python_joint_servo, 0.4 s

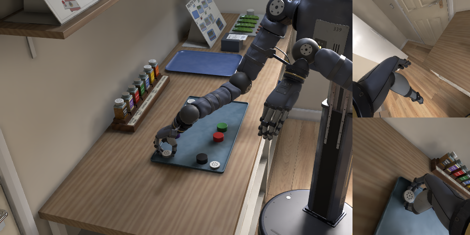R joints 27 13 -8 69 -20 -83 74, 593 -383 879, 0 0 -100, 33 -94 0, 36, tips 15 21 124, 24 70 126, 6 73 125, -10 40 66, -22 39 60. L joints 76 29 -63 107 48 -98 64, 565 84 1205, 0 0 -100, -100 0 0, 96, tips 15 12 123, 21 -106 124, 4 -106 125, -13 -107 122, -28 -104 102. Torso joints 847. Base. Camera 1422 618 1882, -56 -63 -54, -71 70 -7
right.servo_j([0.471, 0.233, -0.143, 1.199, -0.346, -1.456, 1.292])
right.gripper.move(0.036)
right.move_thumb(0.015, 0.021, 0.124)
right.move_index(0.024, 0.070, 0.126)
right.move_middle(0.006, 0.073, 0.125)
right.move_ring(-0.010, 0.040, 0.066)
right.move_little(-0.022, 0.039, 0.060)
left.servo_j([1.330, 0.508, -1.106, 1.864, 0.836, -1.716, 1.116])
left.gripper.move(0.096)
left.move_thumb(0.015, 0.012, 0.123)
left.move_index(0.021, -0.106, 0.124)
left.move_middle(0.004, -0.106, 0.125)
left.move_ring(-0.013, -0.107, 0.122)
left.move_little(-0.028, -0.104, 0.102)
torso.move(0.847)
base.move(0.000, 0.000, 0.000)

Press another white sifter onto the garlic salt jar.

right.servo_j([0.468, 0.236, -0.139, 1.228, -0.341, -1.481, 1.277])
right.gripper.move(0.015)
right.move_thumb(0.021, 0.067, 0.104)
right.move_index(0.021, 0.048, 0.118)
right.move_middle(0.005, 0.050, 0.116)
right.move_ring(-0.010, 0.040, 0.061)
right.move_little(-0.020, 0.040, 0.055)
left.servo_j([1.330, 0.508, -1.106, 1.865, 0.836, -1.717, 1.116])
